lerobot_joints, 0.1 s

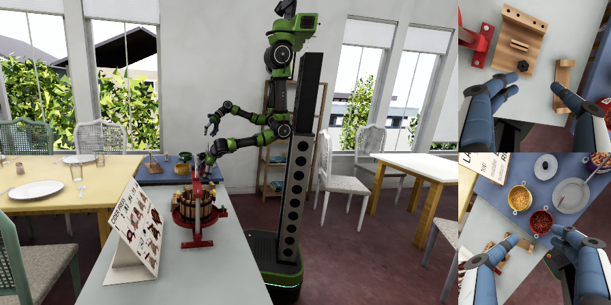R joints -7 -9 118 33 -66 120, 507 -116 1067, 35 2 -94, -48 -85 -20, 51, tips 0 -35 145, 12 34 147, -12 34 147. L joints 18 -15 94 53 -58 78, 453 249 889, 35 2 -94, 53 -83 18, 51, tips 0 35 145, 12 -34 147, -12 -33 146. Torso joints 819. Base. Camera 120 1483 1386, 14 -95 -27, -99 -16 5
{"right_j1.pos": -7.0, "right_j2.pos": -8.7, "right_j3.pos": 118.0, "right_j4.pos": 32.7, "right_j5.pos": -65.6, "right_j6.pos": 120.1, "right_grip.pos": 41, "right_thumb_x.pos": 0.0, "right_thumb_y.pos": -34.8, "right_thumb_z.pos": 145.5, "right_index_x.pos": 11.5, "right_index_y.pos": 33.6, "right_index_z.pos": 146.5, "right_middle_x.pos": -11.5, "right_middle_y.pos": 33.7, "right_middle_z.pos": 146.8, "left_j1.pos": 17.8, "left_j2.pos": -14.8, "left_j3.pos": 93.7, "left_j4.pos": 53.3, "left_j5.pos": -58.0, "left_j6.pos": 78.5, "left_grip.pos": 41, "left_thumb_x.pos": 0.0, "left_thumb_y.pos": 34.8, "left_thumb_z.pos": 145.0, "left_index_x.pos": 11.5, "left_index_y.pos": -33.8, "left_index_z.pos": 146.6, "left_middle_x.pos": -11.5, "left_middle_y.pos": -33.3, "left_middle_z.pos": 146.3, "t1.pos": 819.0, "forward.pos": 0.0, "left.pos": 0.0, "turn_left.pos": 0.0}

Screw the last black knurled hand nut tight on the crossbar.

{"right_j1.pos": -7.0, "right_j2.pos": -8.7, "right_j3.pos": 118.0, "right_j4.pos": 32.7, "right_j5.pos": -65.6, "right_j6.pos": 120.1, "right_grip.pos": 41, "right_thumb_x.pos": 0.0, "right_thumb_y.pos": -35.2, "right_thumb_z.pos": 145.7, "right_index_x.pos": 11.5, "right_index_y.pos": 33.8, "right_index_z.pos": 146.6, "right_middle_x.pos": -11.5, "right_middle_y.pos": 33.9, "right_middle_z.pos": 146.7, "left_j1.pos": 16.2, "left_j2.pos": -9.8, "left_j3.pos": 83.2, "left_j4.pos": 48.2, "left_j5.pos": -44.2, "left_j6.pos": 99.7, "left_grip.pos": 41, "left_thumb_x.pos": 0.0, "left_thumb_y.pos": 34.9, "left_thumb_z.pos": 145.0, "left_index_x.pos": 11.5, "left_index_y.pos": -33.9, "left_index_z.pos": 146.5, "left_middle_x.pos": -11.5, "left_middle_y.pos": -33.4, "left_middle_z.pos": 146.2, "t1.pos": 819.0, "forward.pos": 0.1, "left.pos": 0.2, "turn_left.pos": 0.0}
